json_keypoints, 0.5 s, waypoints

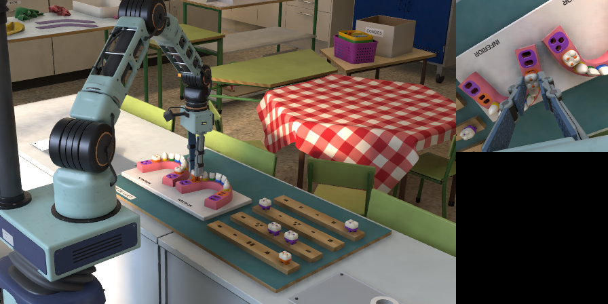R 540 239 96, 0 0 -100, 23 97 0, 24. Base. Camera -650 -1184 882, 63 68 -37, 74 -67 2
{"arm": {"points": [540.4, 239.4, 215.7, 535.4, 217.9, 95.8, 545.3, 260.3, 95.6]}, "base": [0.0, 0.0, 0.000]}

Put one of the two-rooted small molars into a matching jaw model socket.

{"arm": {"points": [540.0, 239.8, 198.9, 535.9, 221.1, 79.0, 544.4, 257.9, 78.9]}, "base": [0.0, -0.1, 0.000]}
